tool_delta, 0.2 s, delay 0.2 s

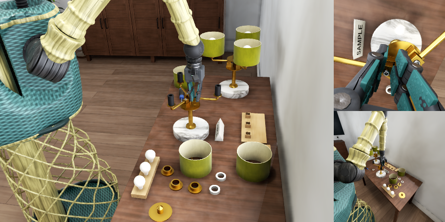R 77 715 1244, 0 100 0, -96 0 29, 16. Base. Camera 937, -4 53 84, 100 7 0

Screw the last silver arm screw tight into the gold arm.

R499497500500500485499 B500500500
